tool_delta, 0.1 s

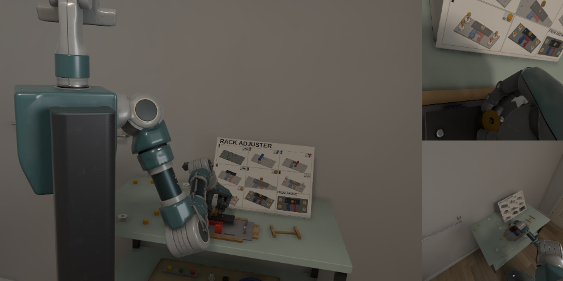R 55 574 1244, -1 100 1, 74 0 67, 21, tips 15 24 124, 24 58 125, 7 61 125, -10 43 56, -22 42 51. Base. Camera 1478, 2 23 97, 100 -7 0

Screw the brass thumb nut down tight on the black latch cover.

R499500499499498554485t500520495i499492498m499490496r500499500l500500500 B500500500
